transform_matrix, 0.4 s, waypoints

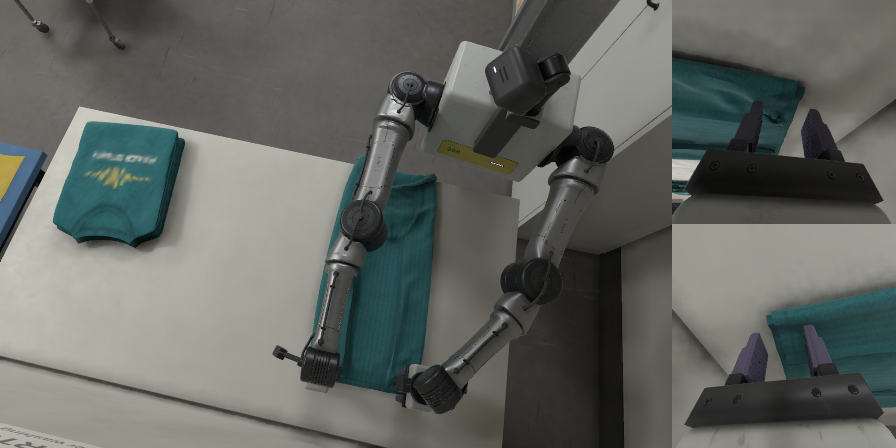R 750 -219 39, 4 0 -100, -99 -15 -4, 47. L 715 -7 41, 7 -19 -98, 99 15 4, 49. Base. Camera 755 -215 1138, -33 -8 -94, -33 94 3
right matrix: 0.152 -0.988 0.042 0.750 -0.988 -0.152 0.004 -0.219 0.003 -0.042 -0.999 0.039; gripper: 0.047
left matrix: -0.144 0.987 0.069 0.715 0.970 0.154 -0.188 -0.007 -0.196 0.040 -0.980 0.041; gripper: 0.049
base: 0.000 0.000 0.000

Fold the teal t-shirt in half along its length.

right matrix: 0.158 -0.986 0.051 0.751 -0.988 -0.157 0.008 -0.218 0.000 -0.052 -0.999 0.016
left matrix: -0.141 0.987 0.075 0.715 0.972 0.152 -0.182 -0.006 -0.191 0.047 -0.981 0.020; gripper: 0.047
